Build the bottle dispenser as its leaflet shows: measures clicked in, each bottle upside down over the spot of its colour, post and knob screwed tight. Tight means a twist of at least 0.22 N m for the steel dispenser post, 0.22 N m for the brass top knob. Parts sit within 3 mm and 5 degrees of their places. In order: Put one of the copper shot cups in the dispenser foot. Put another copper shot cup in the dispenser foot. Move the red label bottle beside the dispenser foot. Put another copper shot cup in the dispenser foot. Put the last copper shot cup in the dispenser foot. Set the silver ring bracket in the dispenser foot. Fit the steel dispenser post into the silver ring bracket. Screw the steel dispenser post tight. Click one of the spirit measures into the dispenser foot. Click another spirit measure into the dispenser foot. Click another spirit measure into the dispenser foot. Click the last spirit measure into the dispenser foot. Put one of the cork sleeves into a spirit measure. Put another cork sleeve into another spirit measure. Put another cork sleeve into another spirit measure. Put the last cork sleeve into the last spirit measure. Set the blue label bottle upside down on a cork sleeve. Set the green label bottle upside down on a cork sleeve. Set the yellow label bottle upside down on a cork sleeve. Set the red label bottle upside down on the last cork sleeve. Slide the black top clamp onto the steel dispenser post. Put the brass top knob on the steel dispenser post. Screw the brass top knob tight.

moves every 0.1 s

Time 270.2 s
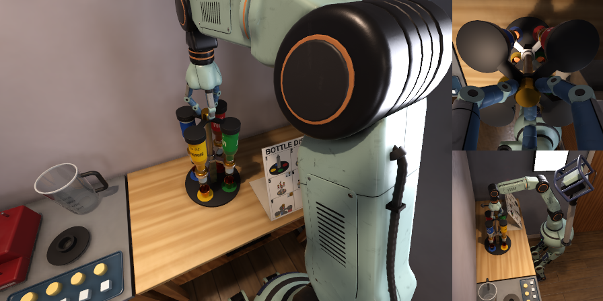C548 R486583366500600500599500484027t500478646i520508645m483514646e527520290

R500499499500515500500t501517492i475502489m511474488
R500499499500512500500
hold
Rt501517492i474503489
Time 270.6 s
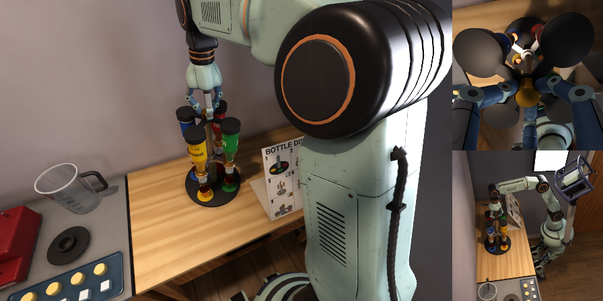C548 R486583366500600500596500472028t500478646i520509645m483514646e527520290

hold
Rt501513495i480499492m511482491
Rt500504498i493500498m504494498
R500498499t500499500i501500500m499500500
R500497500t500497500i502502500m497501500
R500496500t500495500i503503500m495501500
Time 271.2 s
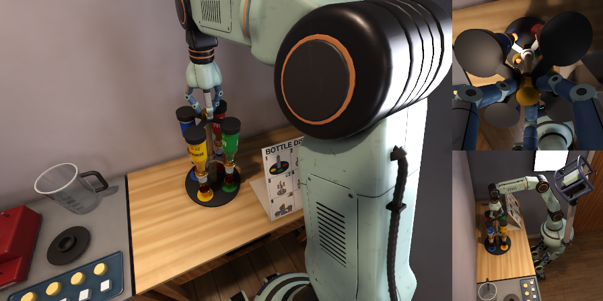C548 R486582366500600500596500471033t500475646i523509646m482516646e527520290

R501493498t500483500i514511500m483506500
R504487493t500482500i516512500m481507500
R512478479t500487500i512509500m485505500
R521472463500499500500i505505500m493502500
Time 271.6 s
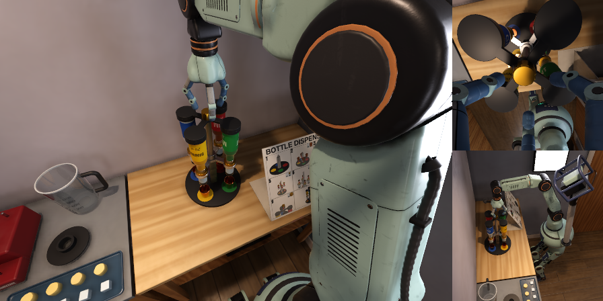C548 R489575360500600500595500470068t500458646i537520646m464522646e530517285

R527473451
R528478447499499500500
R523485457
R517490470
